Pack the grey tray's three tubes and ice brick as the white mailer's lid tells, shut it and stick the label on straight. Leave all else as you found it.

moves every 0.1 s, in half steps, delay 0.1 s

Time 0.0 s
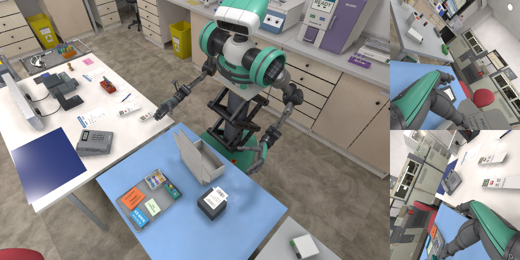C549 R444731481484509402411542518096t515488623i521606624m504606625r487607622l472604602e519724595 L548711388403505478478484596096t515512623i521394624m504394625r487393622l472396602e636710493

hold
Rm500498500
Ri498500500m500481499r500489501l500498501
Ri496500500m500456485r500458494l502476507
Ri495500500m502445462r502437467l506446496
Rm502458456r503449447l507439468
Ri498500500m502482468r502476456l504462454
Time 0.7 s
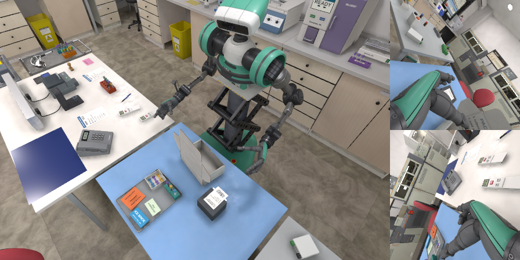C549 R444731481484509402411542518074t515488623i516605624m505548591r489543591l477550598e519724595 L548711388403505478478484596096t515512623i521394624m504394625r487393622l472396602e636710493

Rr501496479l502488463
Rm500499494l500500483
Ri500499500m500500496r500501495l501500494
R492504511505500502500t500506501i500494501
R480512530516500505500t500511501i500489501
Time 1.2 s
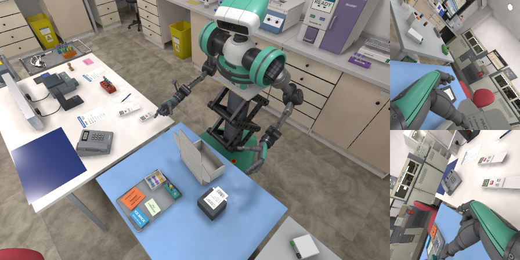C549 R444731481484509402411542518071t515488623i516604624m506544575r490540568l479539560e519724595 L548711388403505478478484596096t515512623i521394624m504394625r487393622l472396602e636710493

R465522552527500508500t500512501i499485501r500500499
R454530569538502511500t500513500i500486500
R451532580543500511500t500513500i500487500e446462562
R451530585544498510500t500513500i500488500e441452567
R453528588543496508500t500513500i500487500e442444569
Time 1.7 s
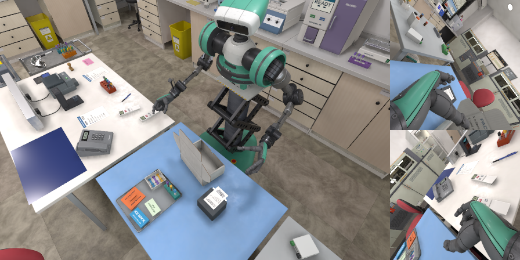C549 R433739499483538409408526528038t515509624i515581625m506544575r490540566l479539559e507717608 L548711388403505478478484596096t515512623i521394624m504394625r487393622l472396602e636710493

R455526592543496508500t500511500i500488500e449438565
R458524592541494507500t500510500i500490500e451432564
R462520592539494504500t500509500i500496500e455426559
R467518585533492502500t500498500e460426552
R474510572529492502500t500503499i500494499m500500499r500500499l500501499e468430541
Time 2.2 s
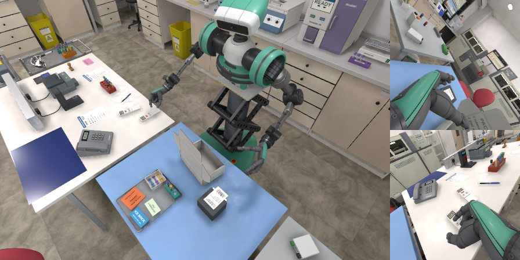C549 R423745522485565425405511530019t515523624i515569625m506544574r490540566l479539559e496699624 L548711388403505478478484596096t515512623i521394624m504394625r487393622l472396602e636710493

R475510574529490502500t500502500i500498500m501500500r500499500l500501500e470428537
R473508584531490501500t500504500m500499500r500499500e470416537
R473508584530488500500t500501500m500500501r500500501l500500501
R477506570525490500500t500504499i500495499m500500499r500501499
R486504545516492500500t500502500i499500500m500501500r500501500
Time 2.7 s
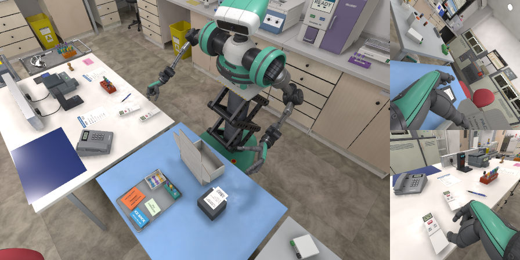C549 R416748542490581442403504523015t515525624i516566625m506543574r490540566l479539560e489681632 L548711388403505478478485596096t515512623i521394624m504394625r487393622l472396602e636710493

R496502521t500503500i500497500m500500499r500500499
Rt501507499i501494499m500500498r500500498l500500498
R500500500t500499500i500501500m500500501r500500501l501500500
Rm500500501r500500501
Rt499496501i499505501l500500501
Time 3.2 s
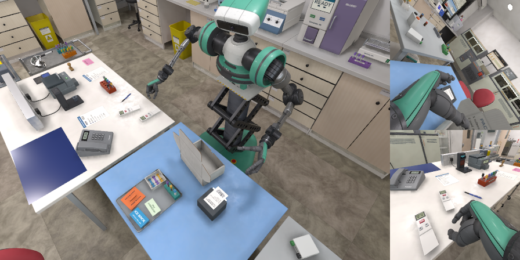C549 R416748545491582444402503521011t516528624i516565625m506544574r490540566l479539559e489679633 L548711388403505478478484596096t515512623i521394624m504394625r487393622l472396602e636710493

R497498502503500501500
R490496508504500503500
R483492514507500505500e504506500
R475490521510498506500e510510501
R465486528516498507500e509514500
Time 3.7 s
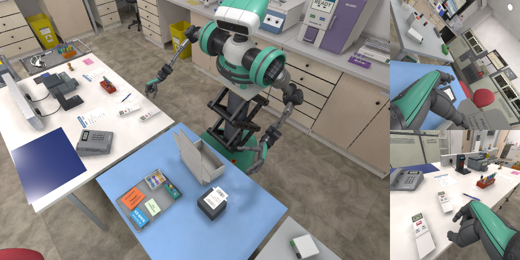C549 R413747548489585448402500521014t515526624i515567626m506544574r490540566l478539560e490680633 L548711388403505478478484596096t515512623i521394624m504394625r487393622l472396602e636710493

R459482537518498508500e508514498
R454480544520498507500e511516499
R451478552523496508500e514520497 L500498500
R452476559524494507500e513524495
R455476567527492503500e515528494
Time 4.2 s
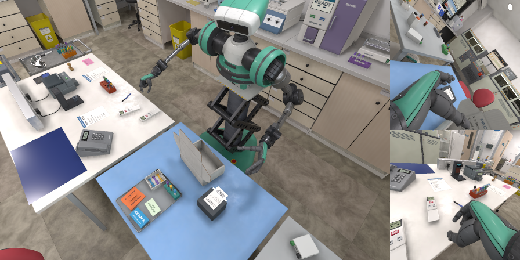C549 R402743558485591461402491517014t515526624i515567626m506544574r490540566l478539560e492683632 L548711388403505478478484596096t515512623i521394624m504394625r487393622l472396602e636710493

R458474572526492502500e516530491
R461474574526488502500e515530489
R469478577525486500500e516532489
R478480579523482496500e516534487
R484482578520480496500e515534485
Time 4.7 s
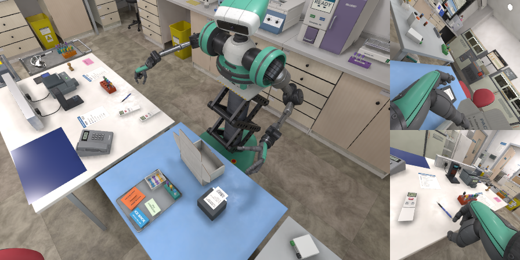C549 R393737579488598482401489503014t515526624i515567626m506544574r490540566l478539560e496691630 L548711388403505478478484596096t515512623i521394624m504394625r487393622l472396602e636710493

R491484574519476496500e514534483
R498488570515472498500e513534482
R501490564511470499500e513532482
R505492559507468501500e512532480
R509494552506468503500e511532478
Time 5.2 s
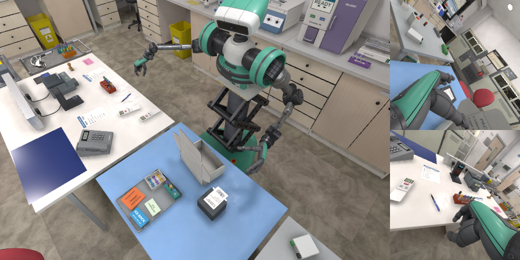C549 R392735594493599489402491482014t515526624i515567626m506544574r490540566l478539560e499698626 L548711388403505478478484596096t515512623i521394624m504394625r487393622l472396602e636710493

R512496546504468507500e511530478
R513498541501468511500e511526478
R512500534500470512500e509524479
R512500530501472513500e505522481
R511502524499474514500e504520482
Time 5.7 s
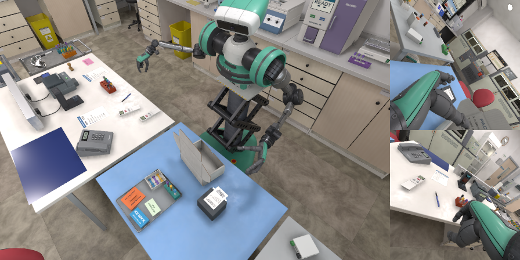C549 R395734605488599488413483454014t515526624i515567626m506544574r490540566l478539560e502706620 L548711388403505478478484596096t515512623i521394624m504394625r487393622l472396602e636710493

R509500520499478514500e505516484
R509500516498482513500e504514486
R507500512500486512500e503512489
R507502508499490507500e502508492
R502500503500494504500
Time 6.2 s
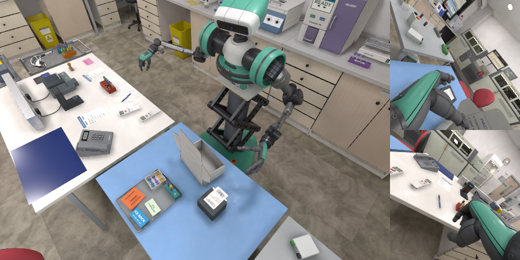C549 R397734609479597484423474442014t515526624i515567626m506544574r490540566l478539560e503710617 L548711388403505478478484596096t515512623i521394624m504394625r487393622l472396602e636710493

hold
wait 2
B500500501
B501501506
B502502515
B504503525
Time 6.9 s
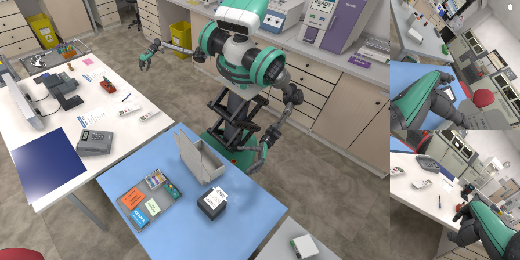C549 R396734607479596484424473441014t515526624i515567626m506544574r490540566l478539560e501710615 L550711388403505477477485596096t515512623i521394624m504394625r487393622l472396602e636710494

B505503534
B506504543
B507506551
B509507559
R502498499 B510508566
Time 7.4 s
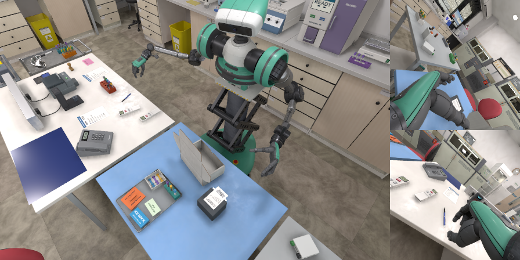C549 R386734580481596481433473431014t515526624i515567626m506544574r490540566l478539560e489710601 L569711384407505464464485592096t515512623i521394624m504394625r487393622l472396602e641710502

B510508572
B510509577
B511509582
B512510586
B513510588
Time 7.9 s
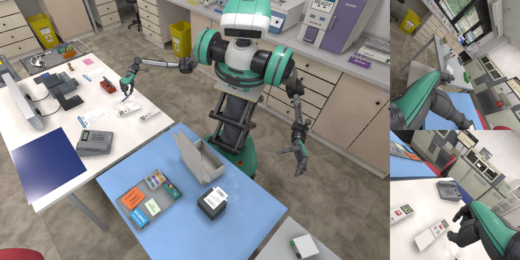C549 R380734532486596477451473417014t515526624i515567626m506544574r490540566l478539560e475710578 L603711383418505443443485581096t515512623i521394624m504394625r487393622l472396602e645710514

B513511589
B512511590
B512511589
B512510587
B512509584
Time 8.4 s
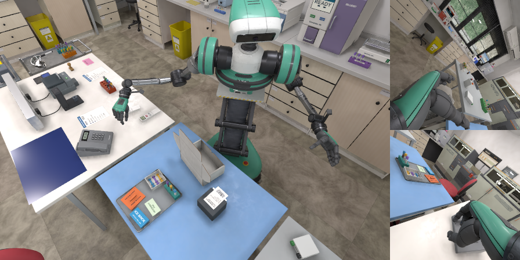C549 R390734462495596474482473405014t515526624i515567626m506544574r490540566l478539560e464710534 L650711397441505419420484557096t515512623i521394624m504394625r487393622l472396602e646710535

B511509581
B511509576
B510508570
B509507564
B508506557
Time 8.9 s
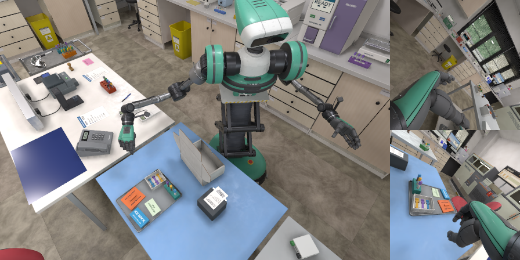C549 R414734412502596474507473404014t515526624i515567626m506544574r490540566l478539560e466710502 L682711418465505407407484534096t515512623i521394624m504394625r487393622l472396602e641710550

B507506549
B506505540
B504504532
B503502523
B502501513
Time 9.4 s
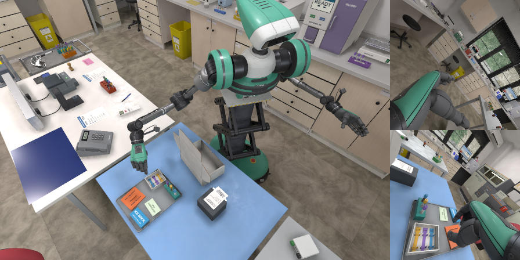C549 R432734389505596474521473406014t515526624i515567626m506544574r490540566l478539560e470710488 L697711432478505403403484521096t515512623i521394624m504394625r487393622l472396602e638710556

hold
hold
hold
hold
R486516499
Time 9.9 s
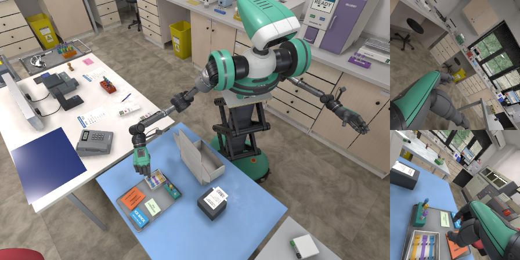C549 R435734385506596474523473406014t515526624i515567626m506544574r490540566l478539560e471710485 L699711435481505402403484518096t515512623i521394624m504394625r487393622l472396602e637710557

R467538498503500501500
R450558496
R442568494503502501500
R447574495503502501500
R458570498
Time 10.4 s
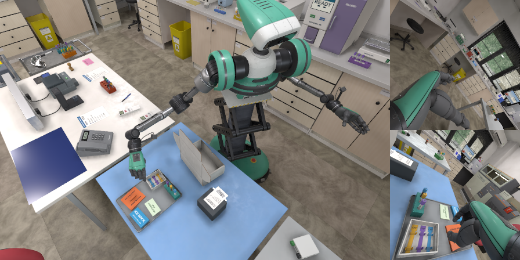C549 R425746384506597476522475406014t515526624i515567626m506544574r490540566l478539560e469708478 L699711435481505402403484519096t515512623i521394624m504394625r487393622l472396602e637710557

R477564499
R491556500501500502500
R500544500
R500532500
R500518500
